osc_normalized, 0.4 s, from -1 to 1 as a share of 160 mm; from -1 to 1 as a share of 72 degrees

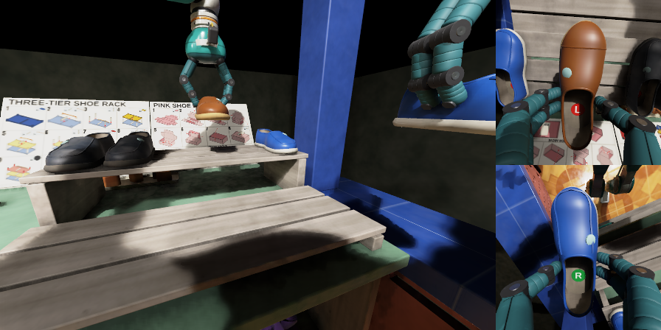R 380 -229 228, -1 1 -100, -1 100 1, 48, tips 0 -33 145, 12 33 147, -12 32 147. L 655 96 242, 0 0 -100, -35 94 0, 46, tips 0 32 145, 12 -32 147, -12 -32 147. Base. Head 0 15. Camera 190 0 203, 97 0 -26, 0 -100 0

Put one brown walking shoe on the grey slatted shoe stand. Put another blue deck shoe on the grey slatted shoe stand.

[0.000, 0.000, 0.000, 0.000, 0.000, 0.000, 0.47, 0.000, 0.000, 0.000, 0.000, 0.000, 0.000, 0.000, 0.000, 0.000, -0.005, -0.013, -0.337, 0.018, 0.010, -0.007, 0.50, 0.000, 0.000, 0.000, 0.000, 0.000, 0.000, 0.000, 0.000, 0.000, 0.000, 0.000, 0.000, 0.000, 0.000]
